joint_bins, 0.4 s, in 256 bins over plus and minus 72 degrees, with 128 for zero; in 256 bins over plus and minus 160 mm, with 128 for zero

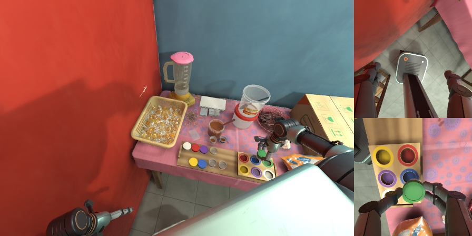R joints -23 58 81 62 -62 26, 297 -579 96, 0 0 -100, 82 -57 0, 40, tips 0 -29 145, 12 27 146, -12 29 146. L joints -29 -5 124 7 -92 98, 272 178 130, 6 -19 -98, 17 -97 19, 126, tips 0 75 145, 12 -74 147, -12 -74 147. Torso joints 858. Base. Camera 121 -30 863, 57 -23 -79, -37 -93 0

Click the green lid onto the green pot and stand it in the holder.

120 132 119 139 139 117 51 128 128 128 128 128 128 128 128 128 128 128 128 128 128 128 255 128 128 128 128 128 128 128 128 128 128 128 128 128
